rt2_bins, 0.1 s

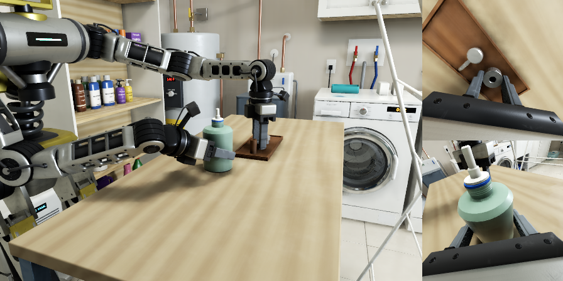R 536 98 44, 42 83 -37, 89 -45 0, 76. L 598 271 28, 0 0 -100, 60 -80 0, 38. Camera 812 -598 293, -38 88 -28, 92 39 -1

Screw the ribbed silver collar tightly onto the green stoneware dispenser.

0 128 128 128 128 128 128 103 128 128 137 128 128 132 190
